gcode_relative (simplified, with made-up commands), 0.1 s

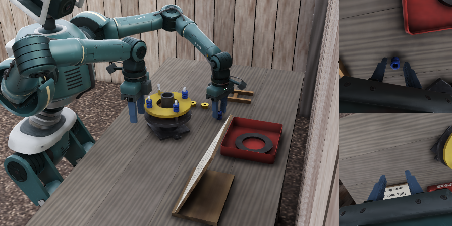R 370 -117 212, 0 0 -100, 0 100 0, 46. L 533 265 30, 0 0 -100, -38 -93 0, 40. Base. Camera 862 -1167 898, -30 81 -51, 94 33 -3

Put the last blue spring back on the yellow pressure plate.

T2 G91 G1 X-0.1 Y-0.1 Z-4.0
